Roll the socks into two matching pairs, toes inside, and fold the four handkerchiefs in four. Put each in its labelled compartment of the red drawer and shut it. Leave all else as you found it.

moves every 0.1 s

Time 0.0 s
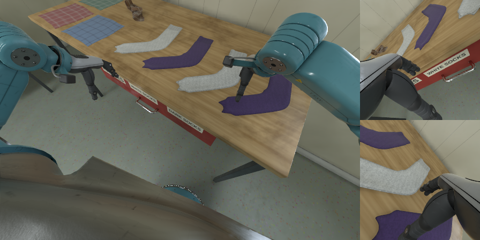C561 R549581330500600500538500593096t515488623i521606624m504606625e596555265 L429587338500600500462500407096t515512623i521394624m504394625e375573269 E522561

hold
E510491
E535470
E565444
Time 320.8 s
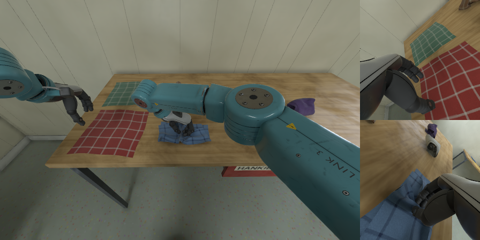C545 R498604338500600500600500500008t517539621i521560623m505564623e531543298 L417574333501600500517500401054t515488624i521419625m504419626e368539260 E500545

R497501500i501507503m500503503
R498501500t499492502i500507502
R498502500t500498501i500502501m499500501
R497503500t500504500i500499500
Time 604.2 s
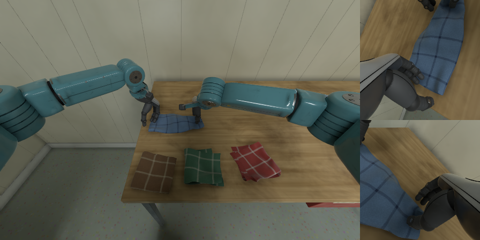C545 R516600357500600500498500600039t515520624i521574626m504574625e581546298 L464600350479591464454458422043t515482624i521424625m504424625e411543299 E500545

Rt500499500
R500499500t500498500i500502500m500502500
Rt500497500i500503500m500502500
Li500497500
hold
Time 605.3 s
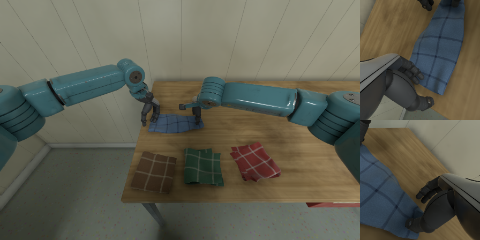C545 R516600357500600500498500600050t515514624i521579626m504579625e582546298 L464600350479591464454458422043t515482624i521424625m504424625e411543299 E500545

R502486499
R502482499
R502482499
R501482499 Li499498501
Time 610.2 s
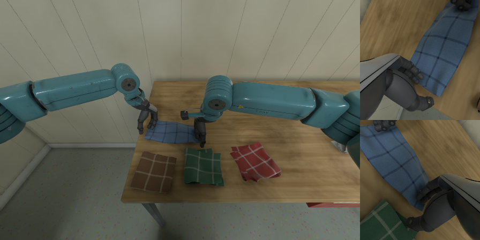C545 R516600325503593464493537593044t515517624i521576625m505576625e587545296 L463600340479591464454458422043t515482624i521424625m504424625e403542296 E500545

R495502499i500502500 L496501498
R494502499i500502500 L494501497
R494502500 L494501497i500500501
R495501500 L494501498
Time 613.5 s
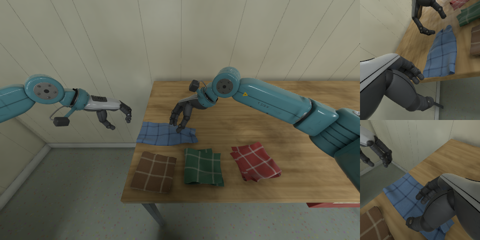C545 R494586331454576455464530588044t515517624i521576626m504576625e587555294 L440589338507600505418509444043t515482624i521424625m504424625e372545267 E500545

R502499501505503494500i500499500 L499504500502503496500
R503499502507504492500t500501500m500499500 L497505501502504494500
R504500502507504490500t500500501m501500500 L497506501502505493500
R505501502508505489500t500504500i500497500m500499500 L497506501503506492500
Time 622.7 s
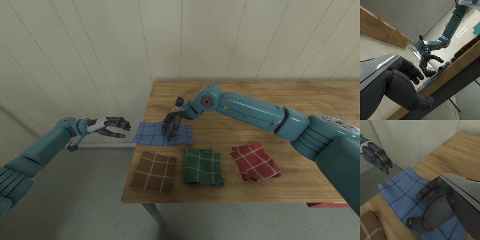C545 R484599333454576454464531588044t515517624i521576625m504576625e579560296 L438606341582558504442582497043t515482624i521424625m504424625e393580275 E500545

hold
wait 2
L504500500
R499500500 L507501500
R498500500 L509501500
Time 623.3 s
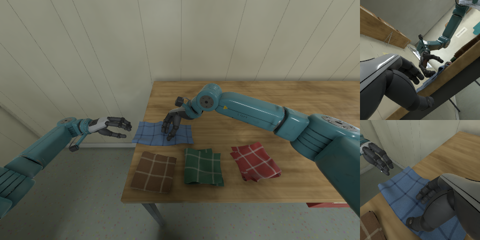C545 R484599333454576454464531588044t515517624i521576625m504576625e579560296 L440606340582558504442582497043t515482624i521424625m504424625e394580275 E500545

R497500500 L511501500e505507498
L512501500e506508498
R498501499 L513501500t500499500e504506498
L513499500i500501500e501504499
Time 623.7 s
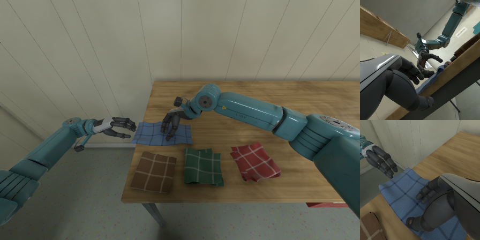C545 R483600333454576454464531588044t515517624i521576625m504577625e578560296 L445607341582558504442582497043t515482624i521424625m504424625e395583274 E500545

L513500500i501500500e501503499
R500500500 L512500500i500501500m500501500
L511499500
L510499500i500501500
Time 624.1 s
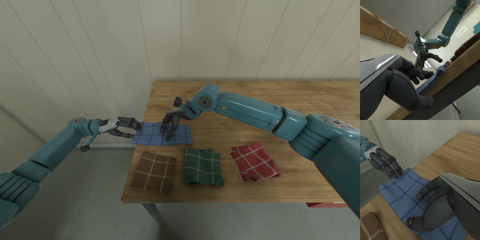C545 R483600333454576454464531588044t515517624i521576625m504576625e578560296 L450606340582558504442582497041t515481624i521425625m504425625e396584273 E500545

L509499500
hold
hold
L500500500
Lt500498500i500502500m500501500
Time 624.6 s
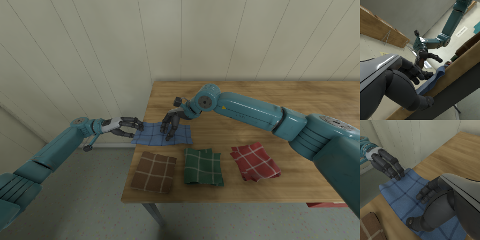C545 R483600333454576454464531588044t515517624i521576625m504577625e578560296 L452606340582558504442582497041t515481624i521425625m504425625e396585273 E500545

Rm500500501 Lt500489498i500507499m500504499
L499499500t500497500i500502500m500501500
Lt500489498i500507499m500505499
Lt500502501i500500501m500501501
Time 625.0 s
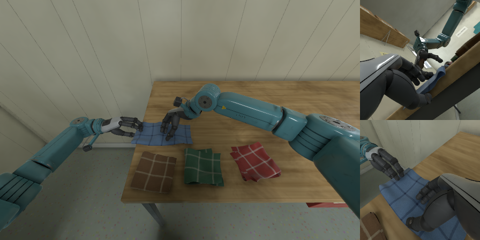C545 R483600333454576454464531588044t515517624i521576625m504576626e578560296 L452606340582558504442582497027t515473623i521432625m504429625e396585273 E500545

Lt500497500i500502500m500501500
Rm500500499 Lt501490498i500507498m500504499
Lt500501500i500501500m500501500
L499499500t500493498i500506499m500504499
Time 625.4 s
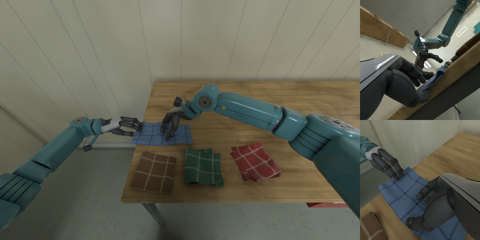C545 R483600333454576454464531588044t515517624i521576625m504576625e578560296 L452606340582558504442582497021t516469623i521435625m504431625e396585273 E500545

Lt499504502i500498502m500501501
Lt500499500i500501500m500501500
Lt501488497i500508498m500505499
Lt500500501i500502500m500504500
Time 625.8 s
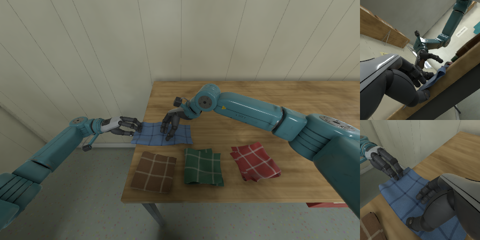C545 R483600333454576454464531588044t515517624i521576625m504576625e578560296 L452606340582558504442582497011t516463622i521440624m504435624e396585273 E500545

Lt500497500i500503500m500501500
Lt499507502i500496501m500500501
Lm500501501
Lt500502500i500499500m500499500
L499499500t500494498i500504499m500501499
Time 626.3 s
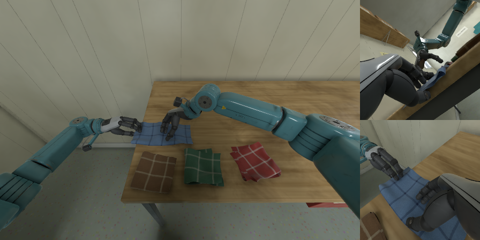C545 R483600333454576454464531588044t515517624i521576625m504576625e578560296 L452606340582558504442582497017t515469624i521437625m504436625e396585273 E500545

Lt500499500i500501500m500503500
Lt500496499i500502499m500502499
Lt501487496i499507497m500505498
Lt503476491i499514495m500508497
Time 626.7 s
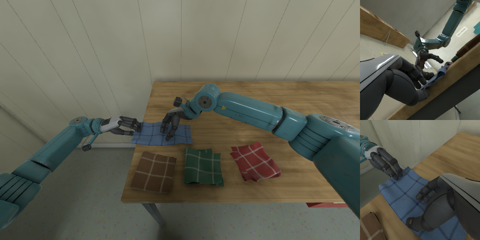C545 R483600333454576454464531588044t515517624i521576625m504576625e578560296 L452605340582558504442582497007t515462622i521441623m504439624e396585273 E500545

Lt502481492m500506498
Lt502489496i500508498
Lt502483492i500513495m501505498
hold
Lt503475487i499518492m500508497
L500500500t503474486i498519492m500509497
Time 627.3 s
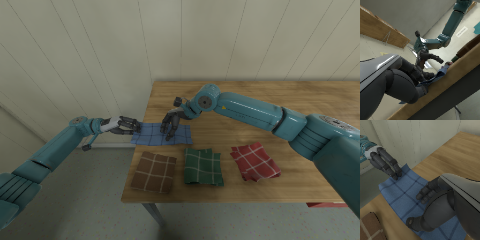C545 R483600333454576454464531588044t515517624i521576625m504576625e578560296 L452605341582558504443582497000t517458622i522443624m504443623e396585273 E500545

L499500500t503472485i497520491
Lm501509496
Lt503471484i498521490m501509496
Lt502470484m500510496
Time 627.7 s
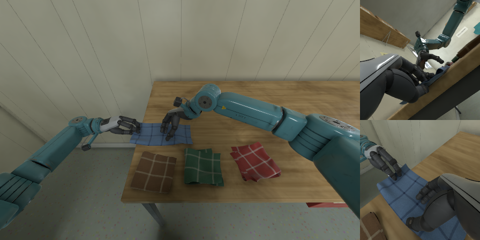C545 R483600333454576454464531588044t515517624i521576625m504576625e578560296 L451605341582557504443582497000t518457622i523444624m505444624e396584273 E500545

L500501500
Li499522490
Lt504470483i499523489m501510495
L500501500500500500500
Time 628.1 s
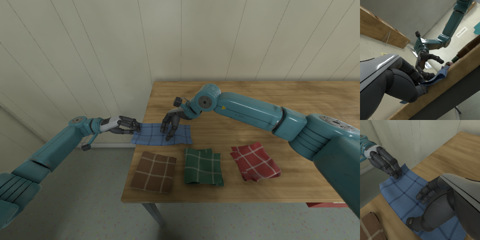C545 R483600333454576454464531588044t515517624i521576625m504576625e578560296 L451605341582557504443582498000t516457622i520443624m504445624e396584273 E500545

hold
Li498523489
hold
L501497500500500502500
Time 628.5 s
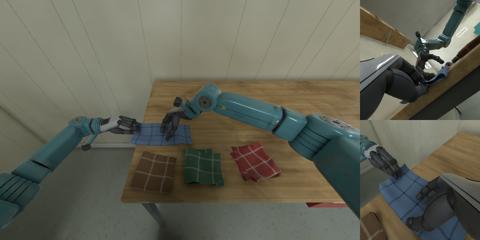C545 R483600333454576454464531588044t515517624i521576625m504576625e578560296 L451605341582557504443582498000t516457622i521444625m504446624e396584273 E500545

L503489500500500505500t504469482
L505481499499500507500
L505477499499500508500i499523489
L506478500500500509500
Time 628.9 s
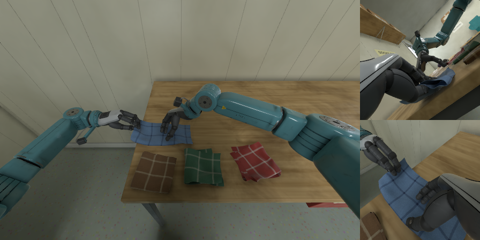C545 R483600333454576454464531588044t515517624i521576625m504576625e578560296 L453597340575566503434575497000t516457623i521444625m504446624e391581272 E500545

L507480500500500510500
L508482499499500511500m500510495e489483504
L509484499499500511500e491482505
L509486500500500511500t504468482
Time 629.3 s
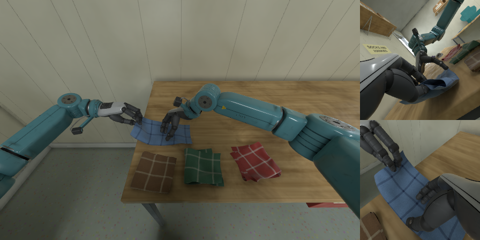C545 R483600333454576454464531588044t515517624i521576625m504576625e578560296 L456590340563577503423563497000t517457622i521444625m503448623e387575274 E500545

L510487500500500511500i498523488
L511489500499500512500m502508496
L511490500499500513500i498524488
L511490500499500512500
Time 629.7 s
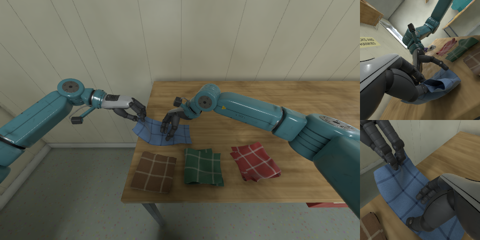C545 R483600333454576454464531588044t515517624i521576625m504576625e578560296 L460586340548588502412548496000t517457622i521444625m504448623e387568277 E500545

L512490500499500512500
L512492500499500512500
L512492499500500512500
R502495500 L512493499500500511500
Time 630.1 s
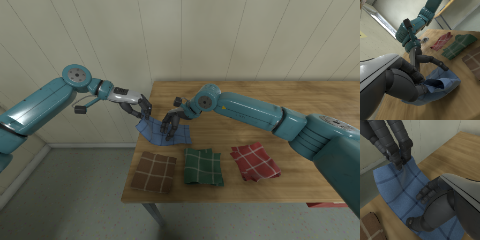C545 R483599333454576454464531588044t515517624i521576625m504576625e578560296 L465583340532595502405532496000t516457622i521444625m504448623e389562282 E500545

R506485499 L512493500500500511500
R510480498501500500500 L512494500499500511500
R514482498502501499500 L512495499499500510500
R519485498502502497500 L510496499499500509500
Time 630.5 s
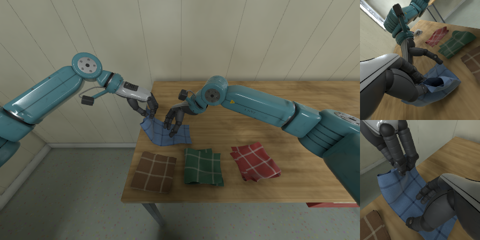C545 R488592332454577456465530589044t515517624i521576625m504576625e582557296 L469581339517599501402517495000t516457622i521444625m504448623e393557288 E500545

R523487498503502496500 L509496500500500508500
R528489497504503495500 L509498500500500507500
R533490498505503495500 L509499500500500506500
R537492498505503494500 L509500500500500507500
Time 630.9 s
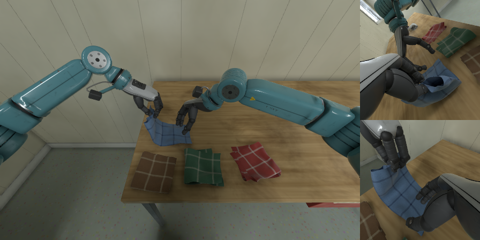C545 R501588331458583463471526592044t515517624i521576625m504576625e591552293 L472580339507600501400507495000t516457622i521444625m504448623e398554291 E500545

R540492497505503494500 L511500500499501508500e512489509
R542492497505503494500 L512500500499500508500
R543493497505503494500 L513500500500500509500
R541492497505503494500 L513500500500500510500
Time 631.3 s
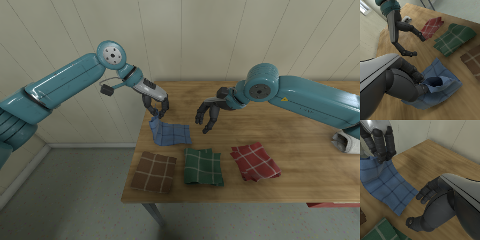C545 R519585330464589472478521595044t515517624i521576625m504576625e604548285 L477580339494600500400494496000t516456622i521444625m504448623e404549295 E500545

R539491497505503494500 L514500499499500510500
R538491497505503493500 L515500499500500510500
R536491496504503493500 L516501500500500511500
R534491496504503493500 L517501500500500511500
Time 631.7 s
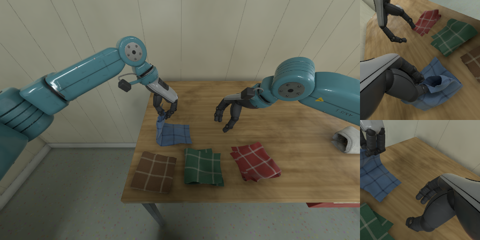C545 R535581329472594480484516597044t515517624i521576625m504576625e613545276 L483580339478598499402478496000t516456622i521444625m504448623e413545300 E500545

R533491497504502493500 L517502500499500511500
R531492497504502494500 L517505499499500511500
R529492496504503495500e514491481 L517507499500500511500
R527493497503502495500 L517509500500500511500
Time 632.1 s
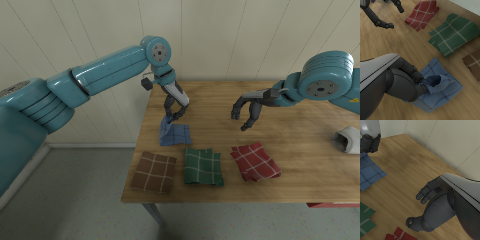C545 R549577327479597487489510599044t515517624i521576625m504576625e620541268 L489582339463593498407463496000t516456622i521444625m504448623e425541303 E500545

R524494497503502495500 L516511500500500511500
R517495498502501496500 L517513500500500510500
R508497499501501498500 L516514499500500509500m501509495
L516515499500500508500
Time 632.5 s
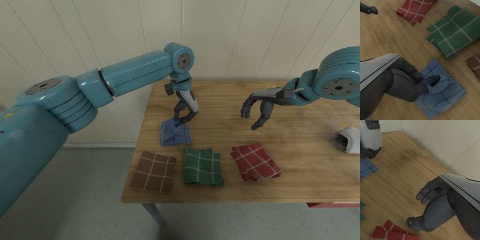C545 R555576327483598490491509599044t515517624i521576625m504576625e623540263 L496588339450586498414450496000t516456622i521444625m505448623e439540303 E500545

L515517499499500507500
L515518499500500506500
L514518499500500506500
L510514499
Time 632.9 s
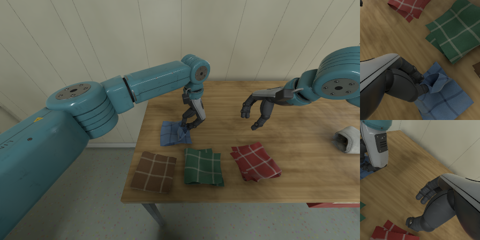C545 R555576327484598490491509599044t515517624i521576625m504576625e623540263 L502595338442581497419442496000t516456622i521444625m506448623e450543302 E500545

L505507499500501502500
hold
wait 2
L501501500
L503502500500500501500
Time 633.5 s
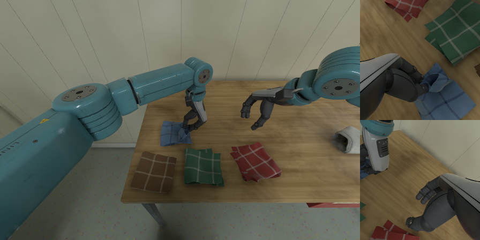C545 R555576327483598490491509599044t515517624i521576625m504576625e623540263 L502596338441581498419441497000t516456622i521444625m506448623e453543301 E500545

L504502499500500503500
L504502499500500503500
L503502500500500502500
L503503500500500502500
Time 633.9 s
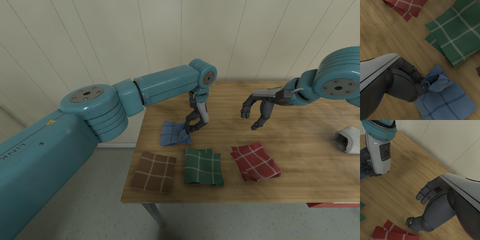C545 R555576327483598490491509599044t515517624i521576625m504576625e623540263 L504597338438579498421438497000t516456622i521444625m506448623e457543300 E500545

L503503499500500503500
L504503499t504469483
Lt502477489i499518492m499505497
L501500500t500494498i499507498m499499500
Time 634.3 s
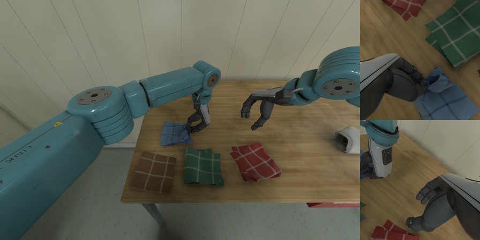C545 R555576327483598490491509599044t515517624i521576625m504576625e623540263 L505598337436577498423436497000t516455622i523446625m506447624e460544299 E500545

L501499500500500499500t499510502i498495501m499493502
L501499500500500498500i496495501m499495501
Lt501516502i497489501m499490501
L501500500500500499500t501506501i499496500m499497500
